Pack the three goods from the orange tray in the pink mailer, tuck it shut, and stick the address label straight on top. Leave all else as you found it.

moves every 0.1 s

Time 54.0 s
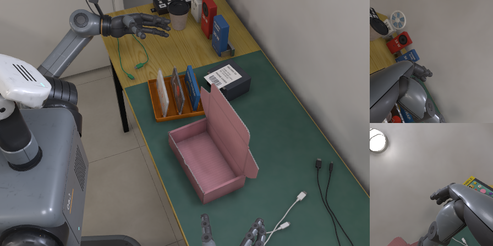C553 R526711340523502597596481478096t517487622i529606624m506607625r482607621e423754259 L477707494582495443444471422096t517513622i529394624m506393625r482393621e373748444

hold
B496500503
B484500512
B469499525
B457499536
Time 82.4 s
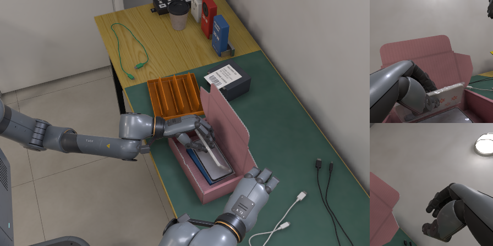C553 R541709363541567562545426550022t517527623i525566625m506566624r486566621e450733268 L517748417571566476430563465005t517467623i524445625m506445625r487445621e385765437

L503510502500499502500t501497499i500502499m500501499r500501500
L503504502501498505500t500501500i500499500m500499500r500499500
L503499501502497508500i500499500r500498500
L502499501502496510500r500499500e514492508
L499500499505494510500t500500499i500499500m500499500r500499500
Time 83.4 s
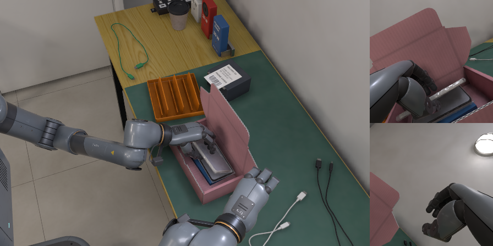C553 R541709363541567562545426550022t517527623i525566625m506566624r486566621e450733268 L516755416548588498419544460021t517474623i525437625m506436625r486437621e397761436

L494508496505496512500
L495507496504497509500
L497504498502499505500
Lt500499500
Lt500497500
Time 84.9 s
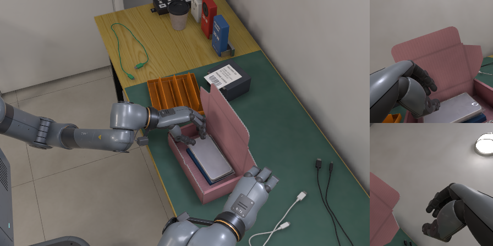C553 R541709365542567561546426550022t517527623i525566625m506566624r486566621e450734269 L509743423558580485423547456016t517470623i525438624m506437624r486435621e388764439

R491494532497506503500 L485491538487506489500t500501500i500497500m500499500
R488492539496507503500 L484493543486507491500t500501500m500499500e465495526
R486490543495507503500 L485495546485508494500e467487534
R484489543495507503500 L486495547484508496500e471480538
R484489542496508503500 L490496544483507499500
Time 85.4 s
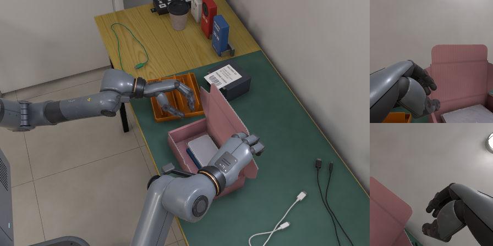C553 R535705383544574552555433550022t517527623i525566625m506566624r486566621e458737288 L501739443565565460425547454019t517471623i525435624m506436624r486435621e369759454

R485490542496508504500 L495497540483507502500
R485491542496507504500 L501496534484507505500
R486491543495507504500 L506496528484506506500
R488492544495508504500 L511497522483504507500
R491494544495508504500 L514496517484504508500
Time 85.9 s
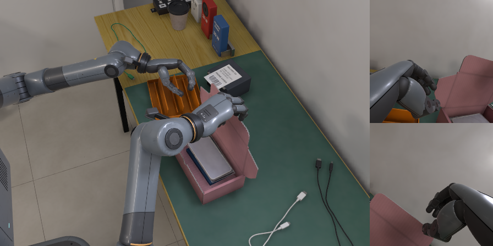C553 R526700409545582537568442546022t517527623i525566625m506566624r486566621e465730311 L501736462555550433417525451019t517471623i525435624m506436625r486435621e369745470

R498499543494509505500 L517496512484504509500
R505503539494510505500 L517496509485503509500
R509505528495508504500 L514497506488502507500
R510506516496506503500 L510497504492501505500
R507504506 L505497501496500503500
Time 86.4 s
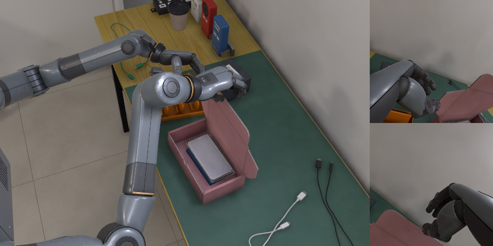C553 R528701426542588521579453540022t517527623i525566625m506566624r486566621e466718332 L509734467544538419412501453019t517471623i525435624m506436625r486435621e381740471

hold
hold
hold
R501510501498500503500 L504500492t500499500i500501500m500501500r500501500
R501519501497500506500t500502500i500497500m500498500r500497500 L508500484t500497500
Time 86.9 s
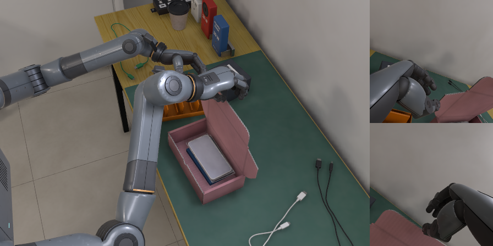C553 R529703427541589520580455540022t517527623i525566625m506566624r486566621e466718333 L510734466544537418412500452019t517471623i525435624m506436625r486435621e382740471

R501518500497500506500t500505500i500495500m500496500r500494500 L509500481t500499500
R501513500498500505500i500495500m500496500 L508500482t500497500i500502500m500501500r500505500
R500508500499500503500t500504500i499495500m500496500r501494500e502497498 L507500484t501489497i499507498m500504499r501506500
R500506501499500502500t500504500i499495500m500496500r501494500e503495496 L506500487t500497500i500504500m500505500r500504500
R501504500t500504500i499494500m500496500r501494500e502496498 L504499492t500499501i500503501r500505500
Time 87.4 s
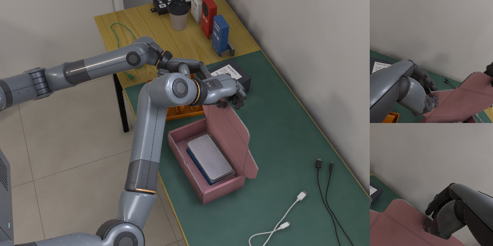C553 R529710427534593516583462541012t517532623i525560625m506561624r486559621e466718333 L514734457544537418412500452008t517464622i525440623m506439624r486440621e385742469

R500505500499500502500t500504500i499494500m500496500r501494500 Lt500501502m500504501r500505500
R500505500t500504500i499494499m500495500 Lt500499501i500504500m500505500r500505500
R500505500499500502500t500499500m500495500r500499499 Lt500496500i499506500m500505500r500505500
Ri500499500m500495500 Lt500495500m500505500r500502500
R500503500500500500500t501506498i500497499m500500499r500498499 Lt500497500i500505500r500500499
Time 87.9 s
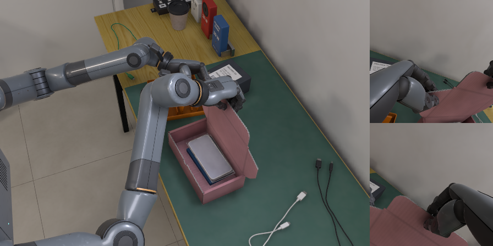C553 R529712427531594515584466542002t516535624i524553625m506554624r487554621e466717333 L515733456544537418412500452002t517463624i524445625m506446625r487446622e386741469

R498502499502500496500t502518494i499492497m500498498 Lt501489496i500505497m500503498r500503499
R496502497505500491500t503526490i499486494m500496497r500497499 Lt502479491i499510495m500505496r500504498
R493502496507500487500t504527489i499484493m500493497r500495498 Lt503472487i499513493m500507495
R492503495507500485500t504525489i499483492 Lt504474488r500504498
R491504495508500484500 Lt504474488i499514494m500509496
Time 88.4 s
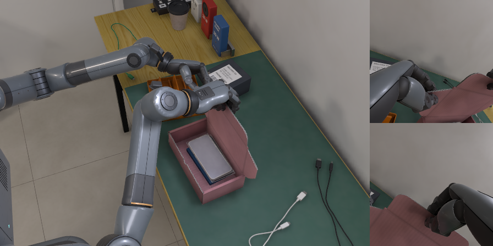C553 R527713426547585523576448538000t516539623i524553625m506554624r487554621e465726326 L515734456544537418412500452000t516461623i524448624m506447624r487446621e386741469

R491505495509501483500m500493496
R492506495509501483500 Li499513494
R492508495508500483500
R492509495508500483500e492518481
R493509495509500483500e492516483
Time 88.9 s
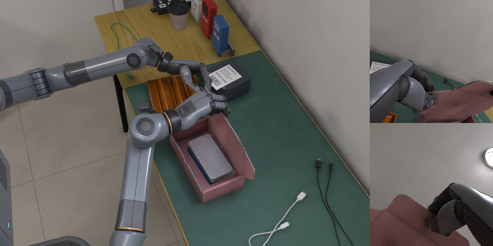C553 R522715424570562535555422528000t517540623i524554625m506554624r487554621e460737317 L514734456544537418412500453000t516461623i524449624m506447625r487445621e386742469

R495510495509501483500e491515486
R496511496508501483500
R498511496508500484500
R498510497507500486500t502518493i499486494m500494497r500495498
R499509497505500490500t501506498i500495498m500498499r500498499
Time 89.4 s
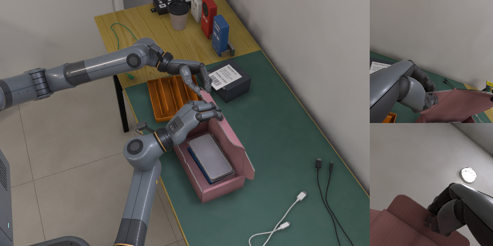C553 R519717422585533542529406515000t517540623i524554625m506554624r487555622e457743311 L515734456544537419412501452000t516461623i524449624m506447625r487445621e386742469

R500509498503500494500t500499500i500501500m500501500r500501500
R499510498502500497500t500498500i500501500m500501500r500501500
R498512497502500498500t500499500i500499499
R498514497t500498500i500498499m500499499r500499499
R499515497t500497500i500500499m500500499r500501499 Lt505473487i499511495
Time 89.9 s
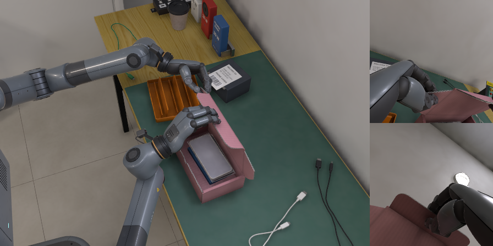C553 R517721421586525544522403511004t517538622i524558626m506558625r486558622e456744309 L514734456544537419412501452000t516461623i524449624m506447625r487445621e386742469

R499516498499501502500t500492501i501508499m500506499r499508500
R499516498499501503500t500497501i500504499m500502499r500504499
R500516498498500505500t500493501i501507498m500506499r499506499
R500516498497500507500t500496500i500502498m500502499r500503498
R500516498496501508500t500493500i500505498m500505499r499506498
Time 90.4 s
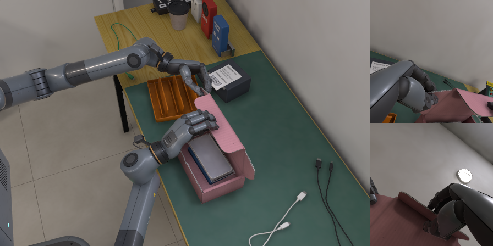C553 R515728420585530543527405514020t516531624i525568624m506568624r486567621e453747308 L515734456544537419412500452000t516461623i524448624m506447625r487445621e386742469

R501515499495501509500i500502499e498503499
R502515500495500510500t500495500i500502499m500502499r500504499
R503512500496500510500t500495500i500501500m500500499r500502500
R501499499497500507500r500500501
R499486498t500496500i500501501r500500501
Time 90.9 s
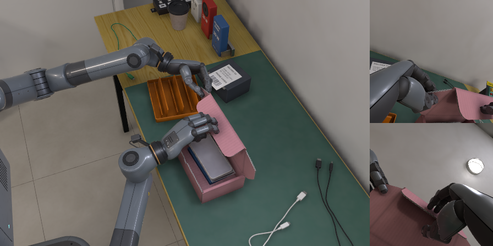C553 R515733420579546540541411521037t516523623i526574623m506578624r485573620e452748308 L515734456544537419412500452000t516461623i524448624m506447625r487446621e386742469

R495478497499501503500i500500501m500495499
R491477495498501503500m500496500
R485482493i500498500
R482489491i500498500e499501492
R488495493 Lt506474488m500509495
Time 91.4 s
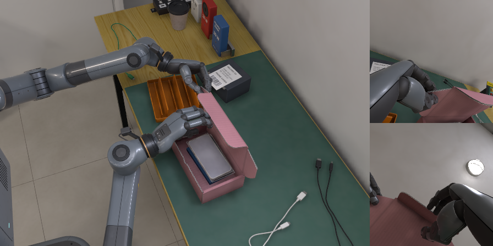C553 R509723417578550538544413522036t516521623i526574624m506573624r485573621e453748307 L515734456544537419412500452000t517461623i524447624m506447625r487447621e386742469

hold
Rm500501500
hold
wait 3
L500500499
hold
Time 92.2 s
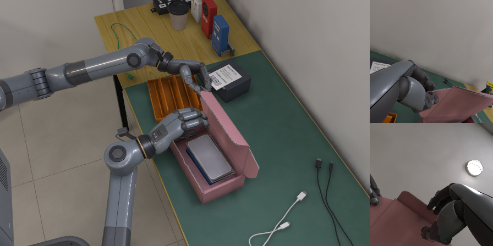C553 R508723416578550538544413522036t516520623i526573624m506573624r485573621e452748306 L515734456544537418412500452000t517461623i524447624m506447624r487447620e386742469

hold
hold
R501499496502499504500t501505500i500496500m500496500r500496500
R502498491505498508500
R503498487507497512500i500496500r500496500
R505499484508497514500t500504500i500496500m500496500r500496500
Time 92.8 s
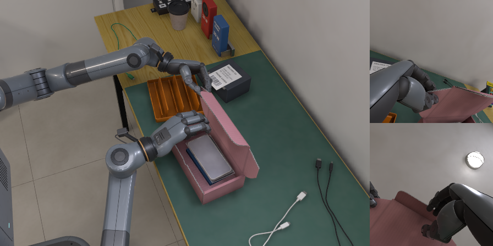C553 R508722414573554542551416519029t517524623i526570624m506570624r485570621e451749304 L515734456544537418412500452000t517461623i524447624m506447624r487447620e386742469

R506499482508497515500i500496500r500496500
R507499481509497515500t500503500i500496500m500496500r500496500
R508499480509497515500i500499500m500500501e496501484
R509500478509497515500t501511498i500495499m500498500e497499482
R510500477509497515500t500501500i500499500m500500501
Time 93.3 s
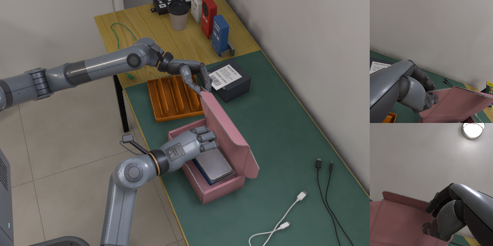C553 R512722403550565558574434510019t517530623i525564624m506566624r486565621e449751295 L515734456544537418412500452000t517461623i524447624m506447624r487447620e386742469

R511500476510497514500t500508498i500495499m500497499
R513501476510497514500t499496501i500502501m500499500
R515502475509496514500
R516503475509496514500e498492477
R517503475510496514500
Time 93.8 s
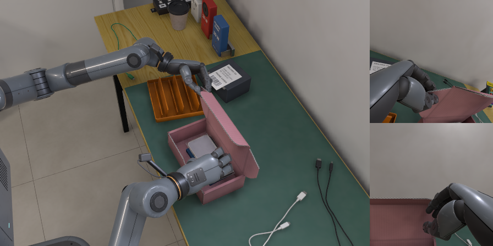C553 R518723391530564571588453506017t517531623i525564625m506564624r486565621e446749284 L515734456544537418412500452000t517461623i524447624m506447624r487447620e386742469

R520504476510495514500
R523505477509494514500 Lt504474488i499513494m500509495
R526506479509494514500
R528507481509494514500
R531508485509493514500
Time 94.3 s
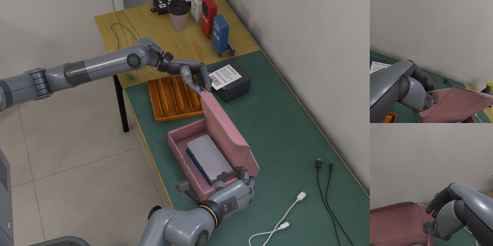C553 R532726378503553585597480510018t517530624i525565625m506564624r486564621e448741274 L515734456544537418412500452000t517461623i524447624m506447624r487447620e386742469

R534510489509492513500
R538512495508491512500
R538513502507490511500
R529512510505491508500
R519511514503493505500
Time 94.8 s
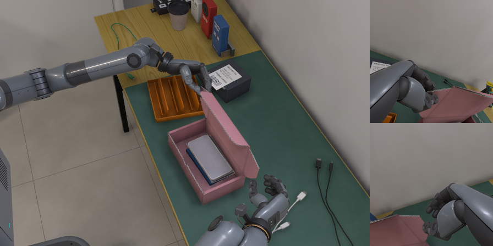C553 R550732377478539590597498525018t517530624i525565625m506564624r486564621e460731283 L515734456544537419412500452000t517461623i524447624m506447624r487447620e386742469

R509506509
R502501503
R499500500499500500500
hold
R500500500500500500500
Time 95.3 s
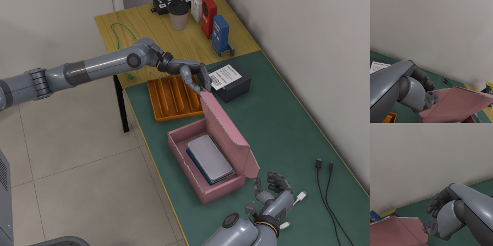C553 R552733380474538589596500528018t517530624i525565625m506564624r486564621e462730288 L515734456544537418412500452000t517461623i524447624m506447624r487447620e386742469

hold
R500500501t500501500i500499500r500499500 Lt503477490i499511496m500508496r500503499
R498500509m500499500 Lt503481493i499508497m500507497r500502499
R495501517 Lt502485494i500506497m500506497
R494502519 Lt502487495i500505498r500501500
R494502517t500503500i500497500m500498500r500498500 Lt502488496i500504498m500505497
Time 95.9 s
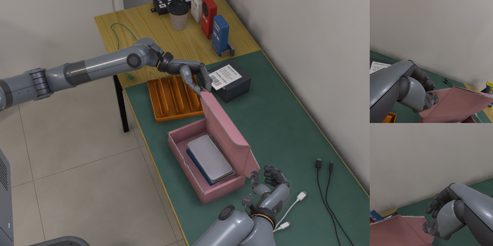C553 R550734386474538589596500528017t517530624i525564625m506564624r486564621e462731290 L515734456544537418412500452000t517461623i524447624m506447624r487447621e386742469

R494501515t500505500i499494500m500495500r500496500 Lt502490497i500504499
R494500513r500496500 Lt502491497
R497499508t500504500i499494500m500495500r500496500 Li500503499m500504498
R499500502t500504500i499494500m500495500r500496500 Lt501491497
Rt500505500i499494500m500495500r500496500
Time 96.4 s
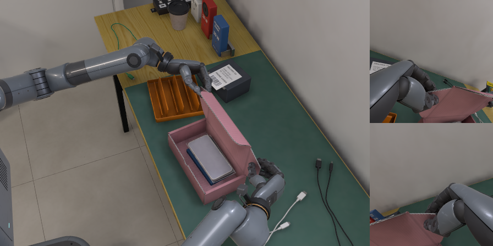C553 R548734391474538589596500528004t517536624i524556625m506557625r486558621e462732292 L515734456544537418412500452000t517462623i524446624m506447624r487447621e386741469

Rt500505500m500495500r500496500 L500500499500499500500t501492497
R499500498500503500500t500502499i500497499m500500499r501493500 L499500498500495500500
R496501498500507501500t501506498i500496498m500500499r501493500 L497500497500491500500
R493501497501510501500t501509497i500495498m500499499r500499499 L494500495499487500500t501492498
R491501497501512500500t501509497r500498499 L493500493499484500500i500502499
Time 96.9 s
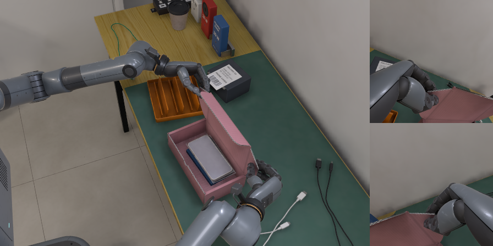C553 R547734390482537591598500519000t517537624i524553625m506555624r487554622e460734288 L514734455554537425419500442000t517462623i524447624m506447624r487447621e382745468

R490500498501513500500t501510497m500498500 L493500491499482499500
R490500499501513500500t501508497i500495498r500498499 L494500490499482499500
R490500501502513500500m500498499r500497499 L495500490499482499500
R490500502502513500500e482527512 L496500489499482499500
R489500503502514500500t501507498e481527517 L497499488499482499500
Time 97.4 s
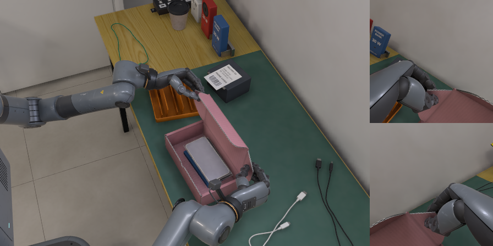C553 R543734389505536593600499495000t516539623i524553625m506555624r487555622e451746288 L510734452577536447443500418000t517461623i524446624m506446624r487446621e379759452

R489500504502514500500t501505499i500496499r500497499 L498499487499482499500
R488500506502513500500t500502500i500498500m500499500r500499499 L499500487499482499500
R487500507502513500500t500499500i500501500m500501500r500500499 L499500487499482499500e511512461
R487500507501511500500m500501500r500501500 L500500487499482499500e511507471
R488500507501510500500t501498500i500502500m500502500r500501500 L501501487499482499500e511502481
